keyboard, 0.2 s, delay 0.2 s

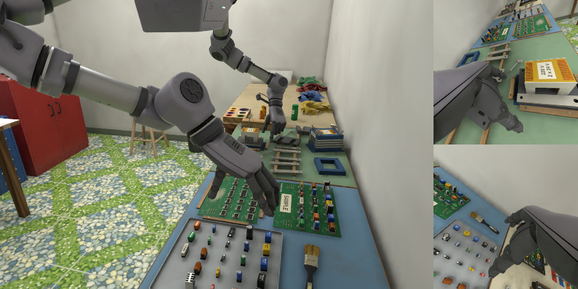R 42 316 467, 0 100 0, 96 0 -27, 96, tips 15 -12 123, 26 105 124, 5 106 125, -16 106 122, -40 102 103. L 232 496 1236, -28 96 -2, -24 -5 97, 71, tips 15 12 123, 26 -105 125, 5 -43 74, -11 -40 66, -27 -37 59. Base. Camera 1316, -1 40 92, 100 2 0

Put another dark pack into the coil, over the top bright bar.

L> d8 r5 q4 x19 thumb 0 -7 0 index -1 6 0
